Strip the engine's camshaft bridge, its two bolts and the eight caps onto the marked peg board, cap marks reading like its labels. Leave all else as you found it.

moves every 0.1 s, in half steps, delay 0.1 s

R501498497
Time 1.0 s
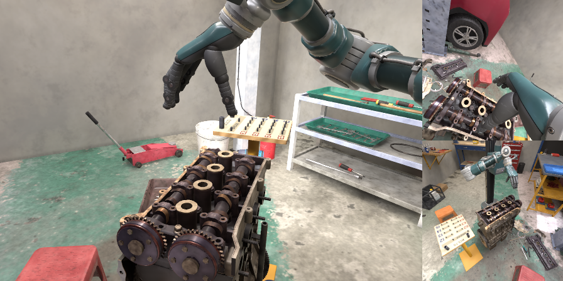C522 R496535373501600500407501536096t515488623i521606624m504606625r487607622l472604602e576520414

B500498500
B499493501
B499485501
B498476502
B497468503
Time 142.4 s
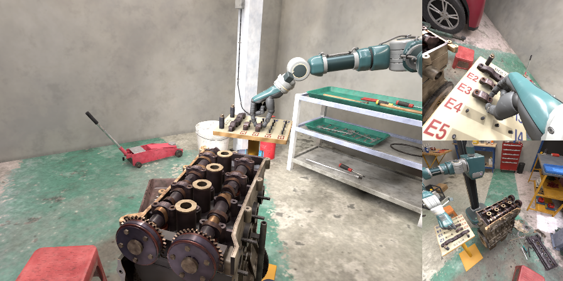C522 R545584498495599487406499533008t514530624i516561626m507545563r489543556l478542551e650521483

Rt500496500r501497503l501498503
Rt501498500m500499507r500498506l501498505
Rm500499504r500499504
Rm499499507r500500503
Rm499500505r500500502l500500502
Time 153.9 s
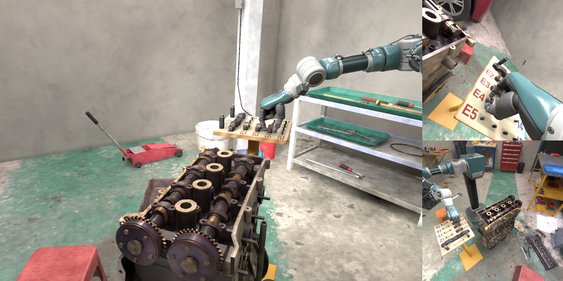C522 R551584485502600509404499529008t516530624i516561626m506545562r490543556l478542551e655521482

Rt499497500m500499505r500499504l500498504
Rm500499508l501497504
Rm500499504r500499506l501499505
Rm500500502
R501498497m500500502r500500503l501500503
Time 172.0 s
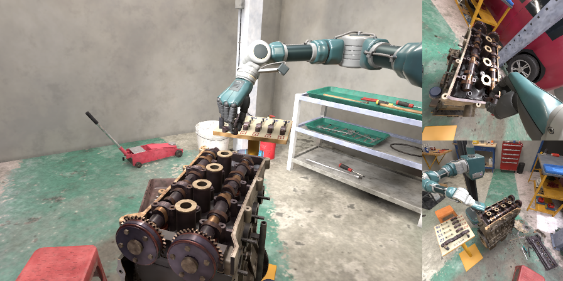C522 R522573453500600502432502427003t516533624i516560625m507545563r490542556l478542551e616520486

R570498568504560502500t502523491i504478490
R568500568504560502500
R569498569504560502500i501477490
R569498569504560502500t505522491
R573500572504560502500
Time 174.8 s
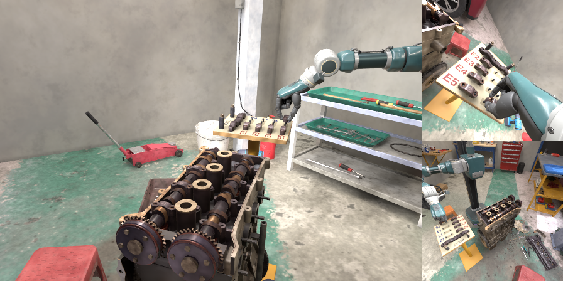C522 R567579499501600509405499531004t517533624i516560625m507545562r490543556l478542551e671523474

R501510497t499509497
R501510497
R501510497
R501512497
R499512498
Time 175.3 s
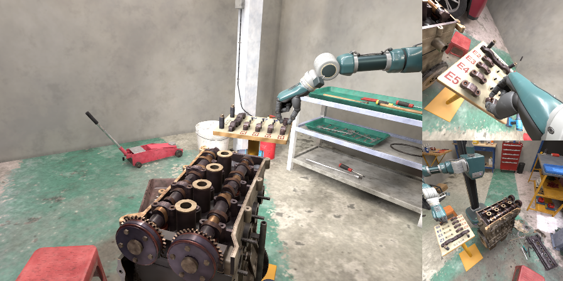C522 R567582499501600509405499531004t516533624i516560625m507545562r490543556l478542551e671523474

R502510499
R501506497
hold
R501500497
hold
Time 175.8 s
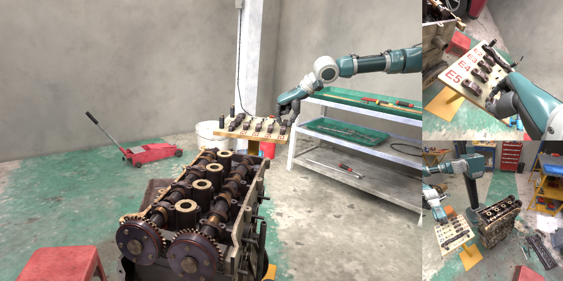C522 R567584499501600509405499531004t516533624i516560625m507545562r490543556l478542551e670523475

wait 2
Rt500506498i501494498
Rt500501500i500498500
Rt500499500i500501500
Rt500499500i500501500
Rt500498500i500502500
Rt500498500i500503500
Rt500497500
Ri500503500m500499504r500499504l500499503
Rt500498500m500499506
Ri500502500r500498507l501498506
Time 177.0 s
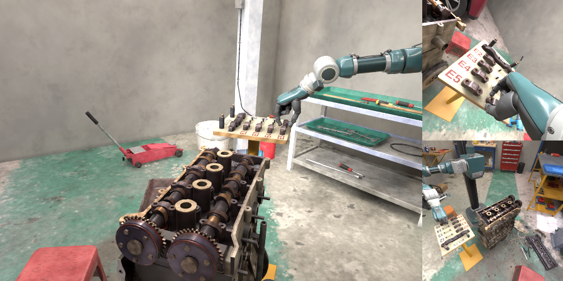C522 R568584499501600509405499531011t516529624i516564625m507545563r490543556l478542551e670523475

Rm499500503l501499503
Rt499499500m499500502r500501503l500500503
Rm500500502r500500502l500500502
Rm500500502r500500502
Rm500500502r500499503
R499494498m500500502r500500501l501500501
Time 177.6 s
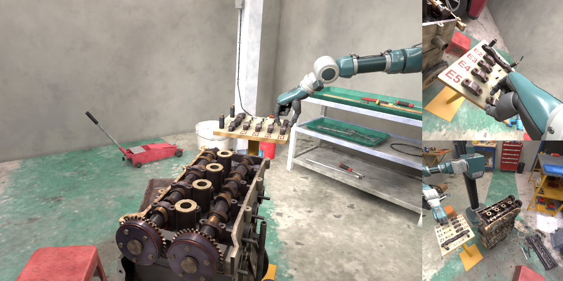C522 R568584499501600509405499531013t515527624i516567625m506544570r490541565l478540558e670523475

R499478498m500500502r500499501
R496460493500498500500m500500502
R482448476500488500500m500500502l500499501
R460448455499476498500m500500502
R433458430499464498500
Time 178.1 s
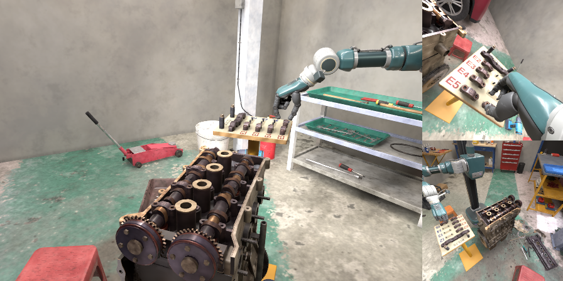C522 R565576497501600509403498525013t515527624i516567625m506544573r490540566l478539559e670523475

R414472409499454498500
R404486398498446497500
R404492398498442497500
R405496400496440498500
R409498402496440498500
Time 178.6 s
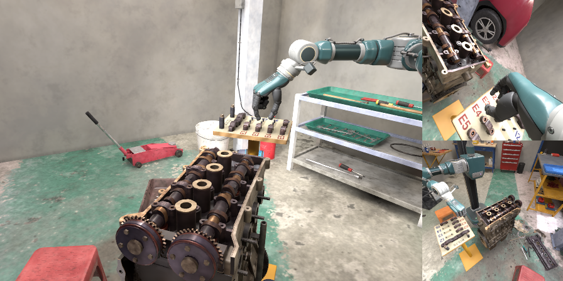C522 R542571474500600507402501481013t515527624i516567625m506544574r490540566l478539560e650521484

R410498404497440499500
R410498404497438499500
R410498404496438498500
R407498401496440498500
R405500400497442499500
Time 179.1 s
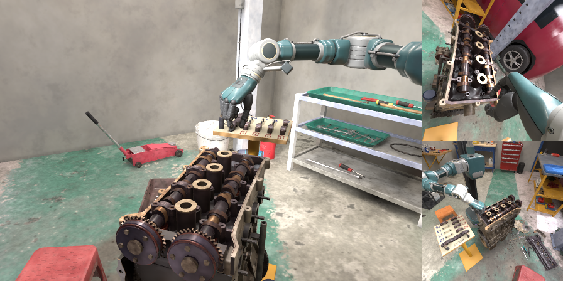C522 R518571449500600503427502432013t515527624i516567625m506544574r490540566l478539560e617520486

R404502398497444499500
R405510400497448499500e356490438
R410520404499456498500e374490428
R426528420501470502500e395506431
R450540440500484500500e430526446
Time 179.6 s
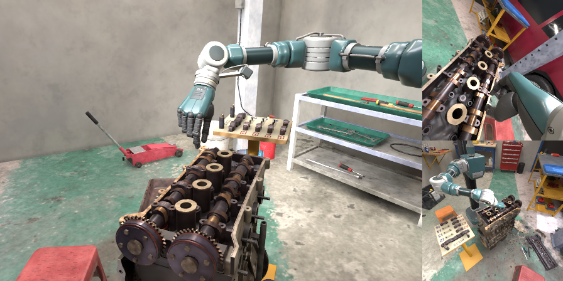C522 R494574424501600500464500407013t515527624i516567625m506544574r490540566l478539560e580521473

R471536469498494501500e464524469
R488528486
hold
R501504497501500502500
hold
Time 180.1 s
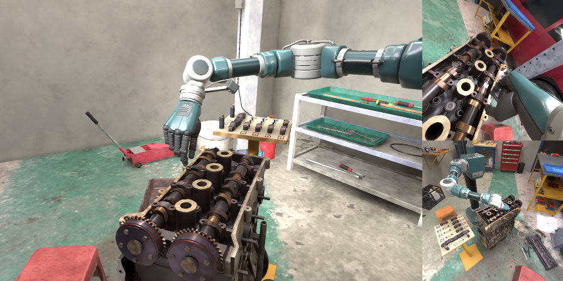C522 R488581418500600499468500405013t515527624i516567625m506544574r490540566l478539560e570525465

hold
hold
R502508499
R503518501
R503524501
R502522499
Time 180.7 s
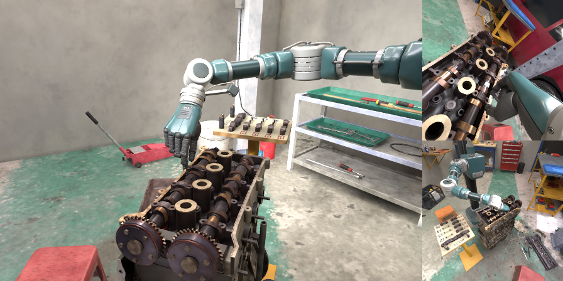C522 R488584419500600500468500405013t515527624i516567625m506544574r490540566l478539560e570527465

R501518497
R501514497
hold
hold
hold
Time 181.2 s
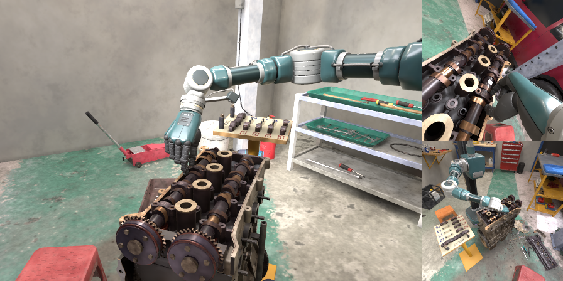C522 R488587419500600500468500405013t515527624i516567625m506544574r490540566l478539560e570529465

hold
hold
R502500499
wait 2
Rt500503500i499496500
hold
R503498498t500503501i500495500
Rt500503501i501495500
Rt500503500i501495500
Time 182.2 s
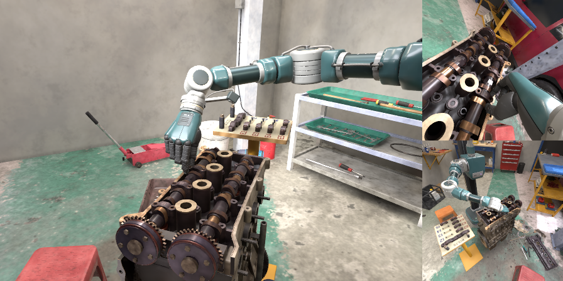C522 R488588419500600500468500405007t515530625i515562626m506544574r490540566l478539560e570529465

Rt500505500i500495500
Rt500502500i500498500
Rt501510497i502490496m500500499r500501499l501500499
Rt502520493i504481492m500500497r500500497l501500497
Rt503526489i505474488
Rm500500497r500500497l501500497
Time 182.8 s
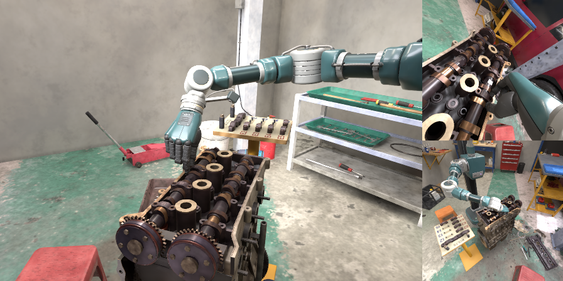C522 R488587419500600500468500405003t515533624i517559625m507544573r490540565l479539559e570529465

Rm500500497r500500497l501501497
Rm500500497
Rm500500497r500500497l500500498
Rm500500497r500501497l500500498
R501494497
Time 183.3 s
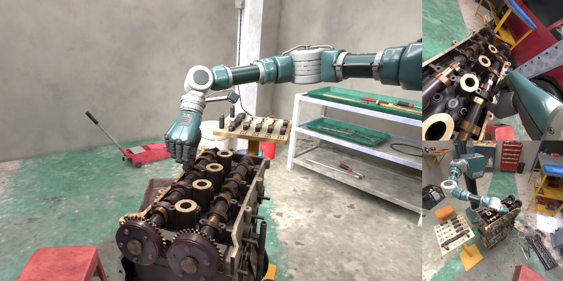C522 R488588419500600500468500405003t515534624i516559625m507544568r490540560l479539554e570529465

R501484497t503524491m500500497r500501498l500501498
R503466501
R505446504500504500500m500500497r500501498e506470508
R520440523500514500500
R542448551499524498500t503525490m500501499l500501499
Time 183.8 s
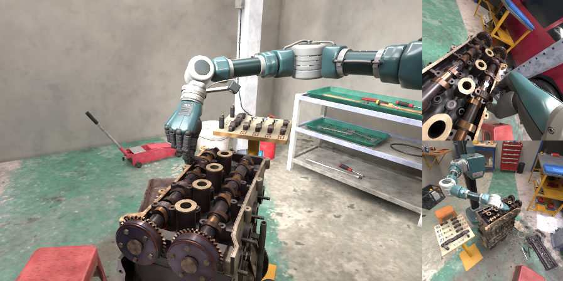C522 R489580420500600500466500406003t515534624i516559625m507544564r490541557l479540552e571525466

R565462582499536498500r499501499
R576476598497544499500e615484570
R582486604497550499500e625484560
R584494605496556498500e630488549
R582498604496558498500
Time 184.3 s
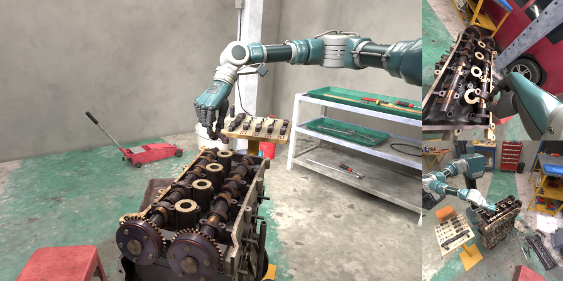C522 R506573442500600498434499424003t515534624i516559625m507545563r490542556l478541551e595519481

R581498602496558498500
R580500600496558498500
R578498601497560499500
R578498601497560499500
R581498602497560499500
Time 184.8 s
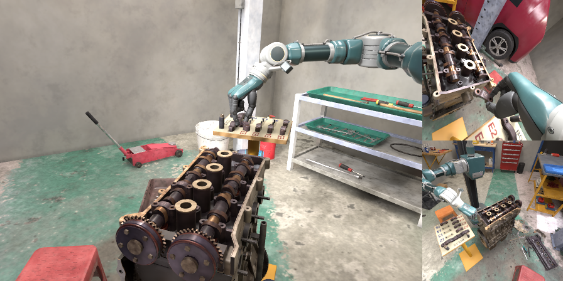C522 R527572469499600495405497469003t514534624i516559625m507545563r490542556l478541551e628520487

R582500604496558498500
R584500605496554498500
R584502605499550498500
R582504604499546498500
R576510594499536498500
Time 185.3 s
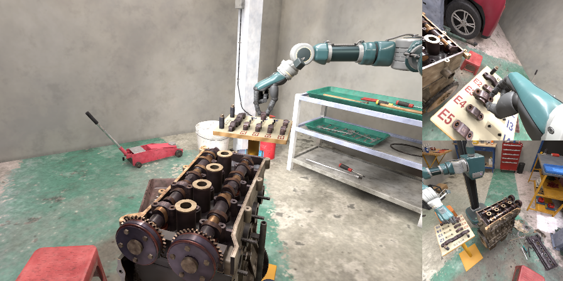C522 R548573497497600493402498517003t514534624i516559625m507545563r490542556l478541551e653521483

R564514580499522498500
R545518556500512500500
R527520533
R512516514
hold
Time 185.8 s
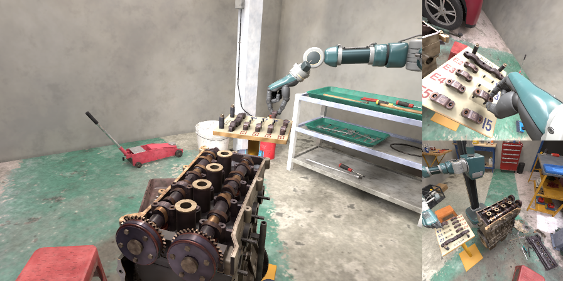C522 R561577513496600492405499532003t514534624i516559625m507545563r490542556l478541551e662521479

R501500497
hold
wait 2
R501500497502500499500
R500504493506500498500
R499508491508500497500
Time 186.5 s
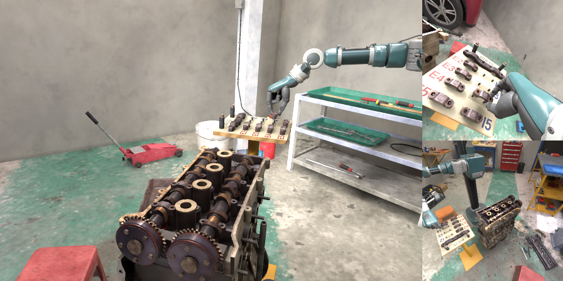C522 R561578513496600493405499532003t514534624i516559625m507545563r490542556l478541551e662521479

R501510494
R501510497
R502510499
R501510497
R501510497
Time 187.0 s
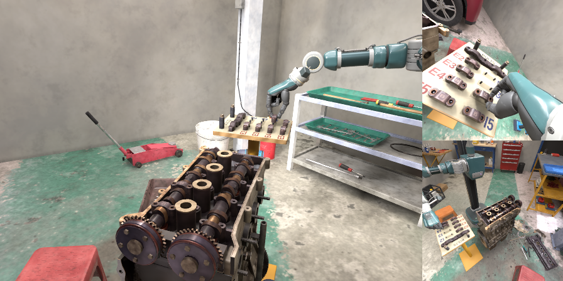C522 R561581512498600496405499532003t514534624i516559625m507545563r490542556l478541551e662521479

R501510497
R501512497
R501510497
R501506497
hold
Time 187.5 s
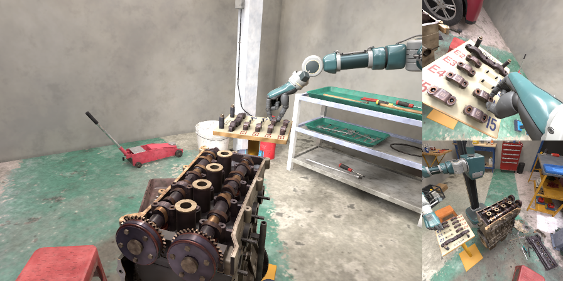C522 R561584512498600496405499532003t514534624i516559625m507545563r490542556l478541551e661521479

hold
Rt504521492i504479491r500501500
Rt502509497i502491497
Rt500499500i499500500r500499500
Ri499501500r500499500
Rt500498500i499501500
Rt500498500i500502500
Rt500496500i499504500
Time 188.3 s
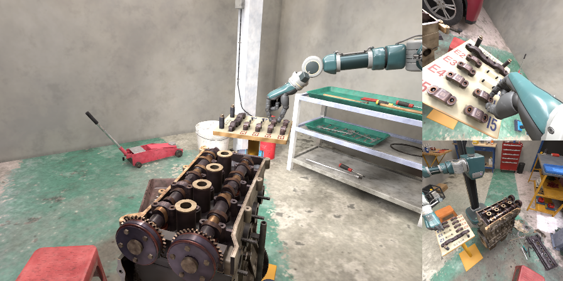C522 R561584512498600496405499532007t514531624i516561626m507545563r490542556l478541551e661521479

Rt500496500i499506500m500501503r500498503l501498503
Ri500504500m500498507r500499506l501498505
Rt501499500m499498508r500499505l500499504
Rm499499504r500500503l500500502
Rm500501503r500500502l500500502
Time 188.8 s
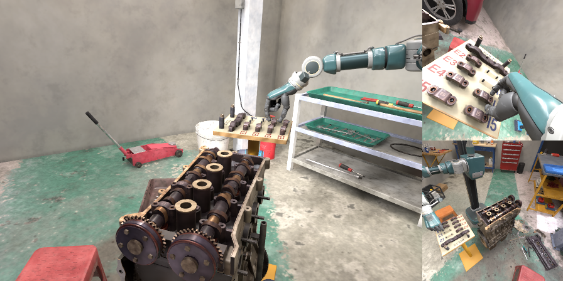C522 R561584512498600496405499532013t515527624i515567626m506543570r490540562l478540555e661521479

Rm500500502r500500502
Rm500499503r500500502
Rm500500502r500500502l501500502
Rm500500502r500500502
R501486497r500500502
R501470497l500500501
R493454483500496500500
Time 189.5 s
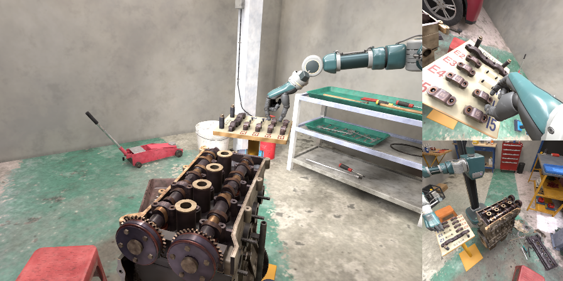C522 R561582512498600496405499532013t515527624i516567626m506543574r490540566l479539559e661521479

R483446464500488500500
R461452432500476500500
R445464404501468502500
R435480387503462501500
R435488382502458499500
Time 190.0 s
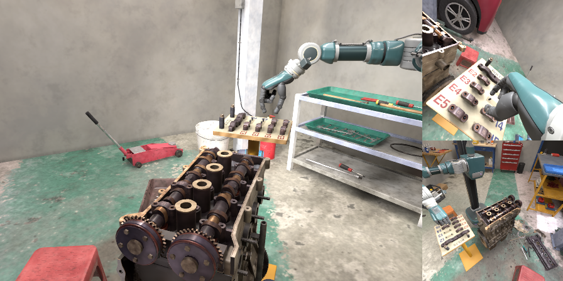C522 R552572497498600496401498514013t515527624i516567626m506543574r490540566l479539559e658521481

R432494382500454500500
R432498382500450500500
R434498381501448502500
R434498381503448501500
R434498381503448501500e399498511
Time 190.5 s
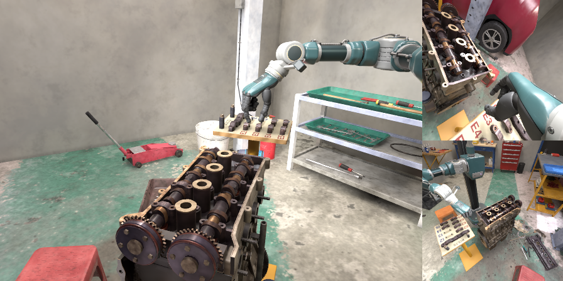C522 R534571467500600497404499471013t515527624i516567626m506543574r490540566l479539559e640522486

R434498381501446502500e389494503
R432498382501446502500e385498494
R434500381500448500500e379504485
R434498381500450500500e377504475
R435498382503452501500e376508463
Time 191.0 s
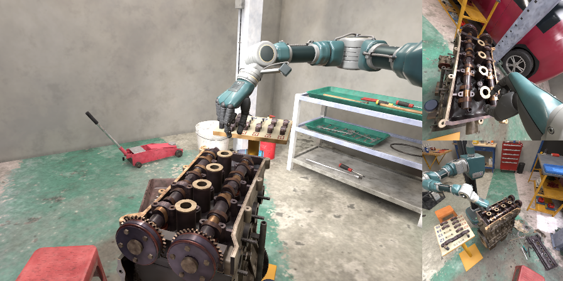C522 R516571437501600498428499431013t515527624i516567626m506543574r490540566l479539559e611521485

R434500381503454501500e376506453
R434502381501456502500e381508443
R436510384501460502500e387510434
R438516387501466502500
R448530405500476500500
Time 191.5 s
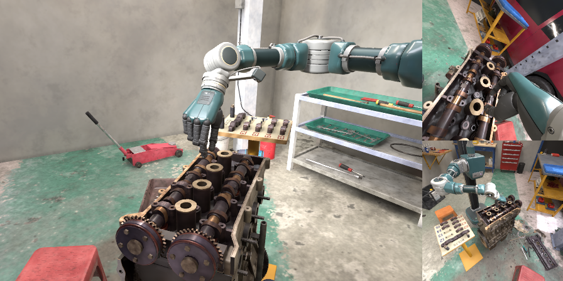C522 R497573405501600500463500407013t515527624i516567626m506543574r490540566l479539559e573524468

R460536423500488500500
R477538455501496502500
R490530478
R498518494
hold
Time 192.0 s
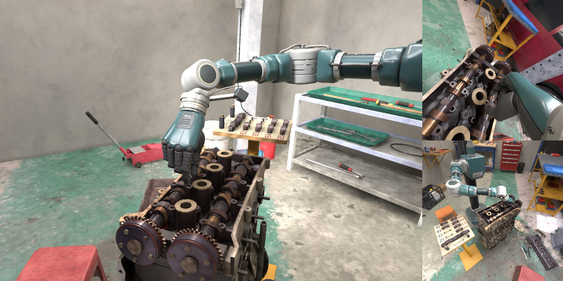C522 R491581394501600500469501405013t515527624i516567626m506543574r490540566l479539559e565528460

hold
hold
hold
R498508501
R498518504498500501500
R499522503e499510498
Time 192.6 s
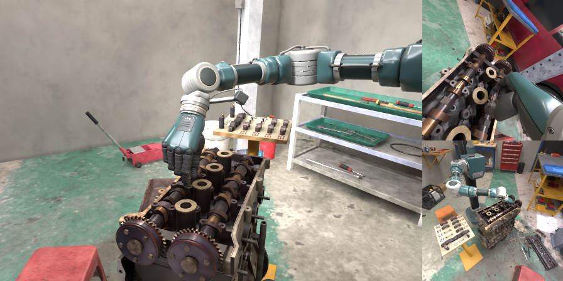C522 R491583394500600500469500405013t515527624i516567626m506543574r490540566l479539559e565529460

R500520500e499504498
R502516496e498506497
R502514496
hold
hold
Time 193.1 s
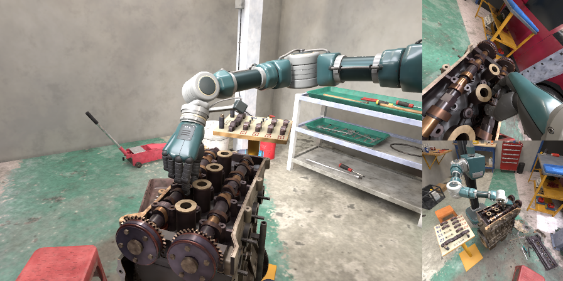C522 R491588395500600499469500405013t516527624i516567626m506543574r490540566l479539559e565531460

hold
Rt499502500i500496500
Rt499505500i500494500
Ri500494500
Rt499504500i500494500
Rt499504500i501494500
Rt500503499i501495498
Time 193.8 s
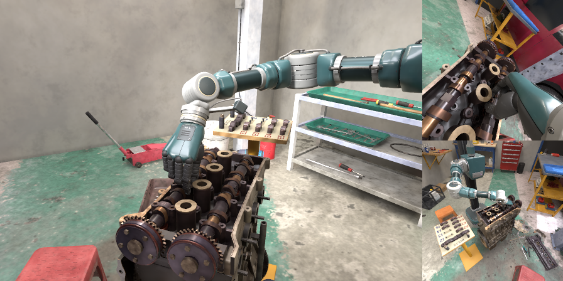C522 R491587395500600499468499405006t516531625i516561626m506543574r490540566l479539559e565531460

Rt500513496i502487495m500500497r500500498l500500498
Rt500515495i502486494r500500497l501500497
R502500499t500512496i501489496m500500497
Rm500500497r500500497l501501497
Rm500500497r500500497
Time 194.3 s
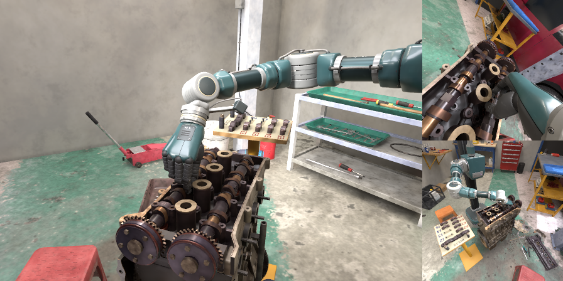C522 R491587395500600499469499405004t516533624i516559625m506544571r490540563l479539556e565531460

Rt500510497i502489496m500500497l500500498
Rm500500497r500500497l500500498
R502498499
R502488499m500500497r500501497l500501498
R502476499
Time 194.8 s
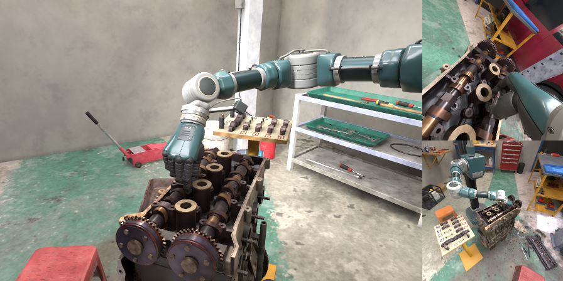C522 R491587395500600499469499405004t516533624i516559625m507544567r490540559l479540553e565531460

R504456502500504500500m500500497r500501498l500501498
R509442513500508500500
R524442546502520499500
R542454580503530501500t501511497m500501498r500501499l500501500e570468564
R556470607501540502500e599470578
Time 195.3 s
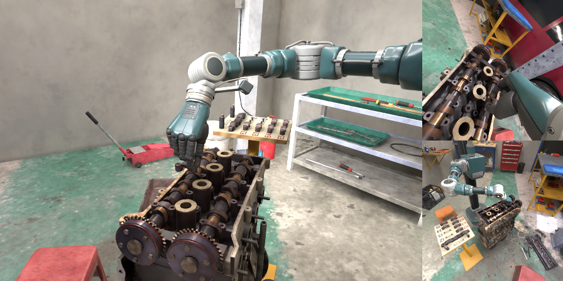C522 R494576401500600500459500409004t516532624i516559625m507544564r490541557l478541551e569526464

R563484617501546502500t502513496i502487496m500501499r499502499e611476575
R563494622503552501500t502516495i503484495
R563496622504556502500t502518494i503482493
R563498622504560502500t502521492i503479491
R563500622504560502500t502523491i503477490
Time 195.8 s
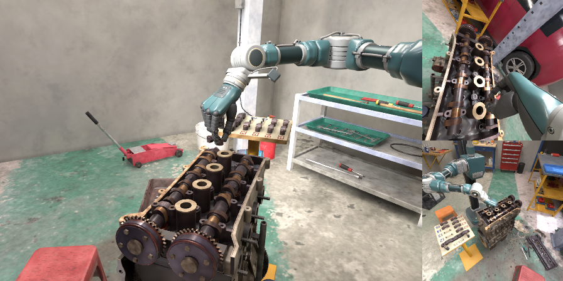C522 R510572432499600502424500436004t516533624i516558625m507545562r490543556l478542551e598520482

R563500622503560501500t503524490i505477489e613496520
R563500622504560499500e607492512
R563500622506560501500t502517494i503483493
R563500622504560502500t502519493i504481492
R563500622503556501500t501517494i503483493
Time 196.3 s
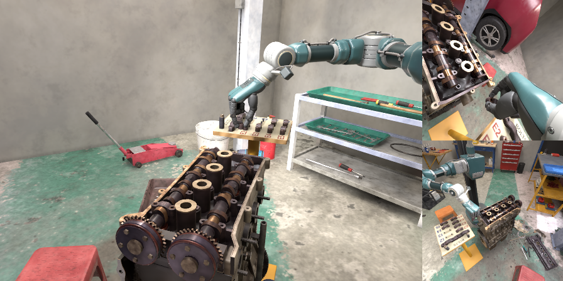C522 R528573468500600506401500490004t516533624i517559625m507545562r489543556l478542551e632520487

R563500622503552501500t501510497i500489496l500500499
R563504622503548501500t501512496i500487495
R561508618503542501500t502510497i502488496
R552512602503528501500t501511497
R543516582503516501500
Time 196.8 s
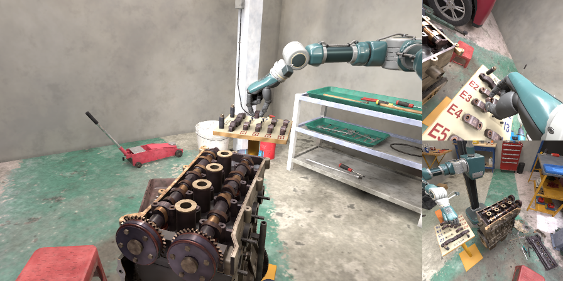C522 R542574496502600507404500527004t516533624i516559625m507545562r489543556l478542550e646521484

R529520553t501510497i501489496
R516520528
R506512508
Rt501511497l501500501
hold
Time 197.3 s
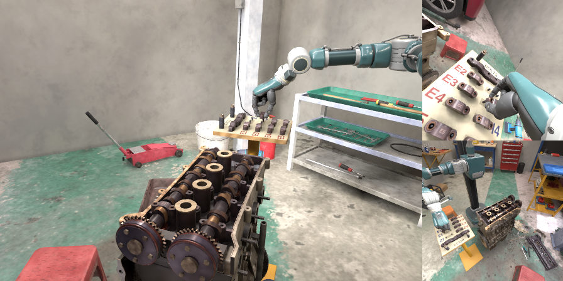C522 R548579507502600508405499531005t516532624i516559625m507545562r489543556l478542550e651521483

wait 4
R499498496
hold
hold
hold
R501500497
R502504499503498501500
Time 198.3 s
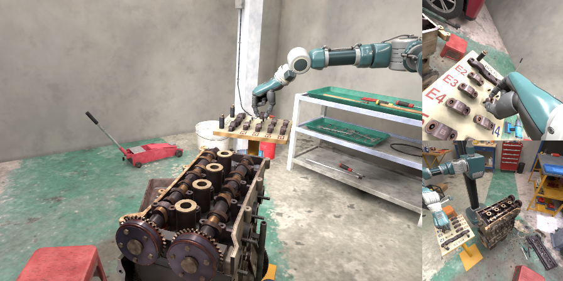C522 R547579506502600508405499531005t516532624i516559625m507545562r489543556l478542551e651521483

R503508498
R503510498
R501510497500498500500
R501510497
R501510497
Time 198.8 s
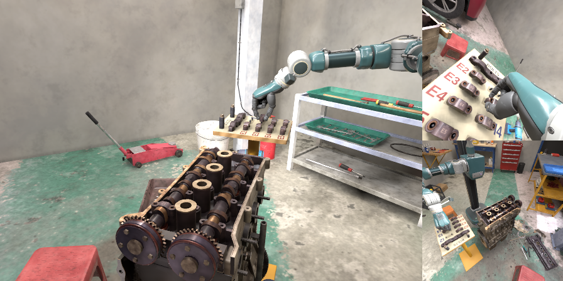C522 R547581506502600509404499529005t516532624i516559625m507545562r489543556l478542551e651522483

R502510499
R502510499
R501510497
R501508497
hold
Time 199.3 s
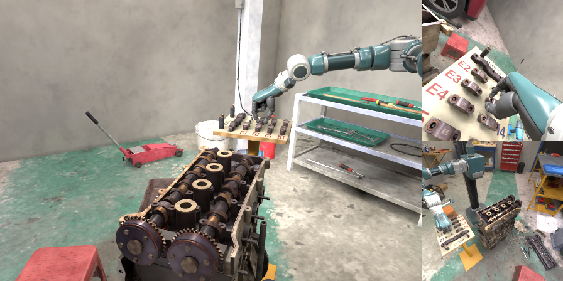C522 R547584506502600509404499529005t516532624i516559625m507545562r489543556l478542551e650522483

hold
Rt500508498i501492498
Rt500503499i500497499
Rt500499500i500501500
Rt500498500
Rt500498500i500501500
Rt500498500i500502500
Rt500496500i499504500
Rt500497500i499505500m500500501r500499501
